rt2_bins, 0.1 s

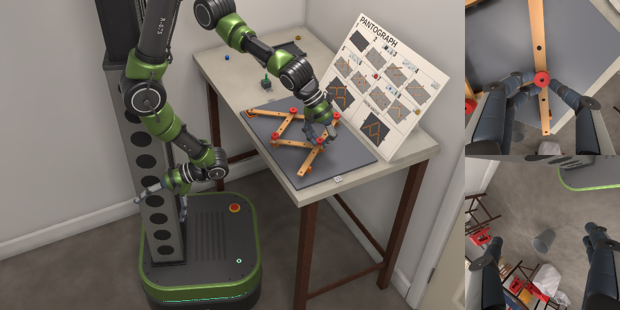R -81 -238 718, -52 -11 -85, 85 -6 -52, 126, tips 0 -75 146, 12 74 147, -12 74 147. L 414 -132 854, 10 3 -99, 74 -67 6, 15, tips 0 18 145, 12 -20 147, -12 -8 146. Base. Camera 125 -1244 1869, 2 73 -69, 100 -6 -4

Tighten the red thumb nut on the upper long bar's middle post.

0 128 128 128 128 128 128 0 128 128 128 128 128 128 128 128 128 128 128 127 125 128 158 210 128 129 128 128 127 128 128 126 128 128 128 128
